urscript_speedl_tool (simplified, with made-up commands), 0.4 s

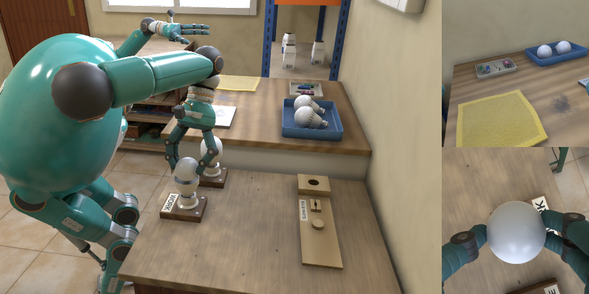R -74 406 657, -19 90 -39, -89 1 45, 45, tips 0 -32 145, 12 29 146, -12 32 146. L -96 253 1379, 87 7 -48, -49 15 -86, 126, tips 0 75 145, 12 -74 147, -12 -74 147. Base. Camera 538, 0 48 88, 100 0 0

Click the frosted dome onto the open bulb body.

right: speedl(in_tool([-0.008, 0.008, 0.020, 0.00, 0.00, 0.00]), a=5)
right: rq_move(193)
right: set_thumb([0.000, 0.000, 0.000])
right: set_index([0.000, 0.000, 0.000])
right: set_middle([0.000, 0.000, 0.000])
left: speedl(in_tool([0.000, 0.000, 0.000, 0.00, 0.00, 0.00]), a=5)
left: rq_move(0)
left: set_thumb([0.000, 0.000, 0.000])
left: set_index([0.000, 0.000, 0.000])
left: set_middle([0.000, 0.000, 0.000])
set_base([0.000, 0.000, 0.000])
